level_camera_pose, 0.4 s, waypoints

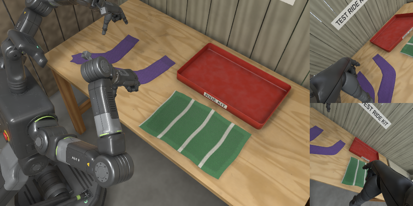R -105 867 703, 0 100 0, 79 0 61, 72, tips 15 -12 123, 16 105 124, 6 44 74, -10 40 67, -22 39 60. L -172 855 1055, 0 100 0, -79 0 -61, 72, tips 15 12 123, 16 -105 124, 6 -44 74, -10 -40 66, -21 -39 60. Base. Camera 1968, 0 80 60, 100 0 0
R474717426500600500579500561072t500500500i500500500m500500500r500500500l500500500 L457714514500600500421500439072t500500500i500500500m500500500r500500500l500500500 B500500500

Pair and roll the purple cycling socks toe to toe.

R474717426500600500579500561071r500500499l501500500 Lm500500501l499500501 B531438606
